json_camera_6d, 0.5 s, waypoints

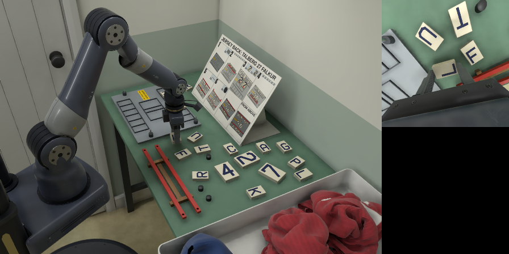R -58 31 1400, -1 79 61, 21 60 -77, 55. Base. Camera 925, 0 -79 -61
{"arm": {"position": [-0.058, 0.031, 1.400], "rotation": [0.978, -0.122, 0.167, 0.207, 0.600, -0.773], "gripper": 0.055}, "base": [0.000, 0.000, 0.000]}

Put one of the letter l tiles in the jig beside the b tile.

{"arm": {"position": [-0.068, -0.056, 1.448], "rotation": [0.980, 0.124, -0.156, -0.199, 0.598, -0.777], "gripper": 0.045}, "base": [0.000, 0.000, 0.000]}
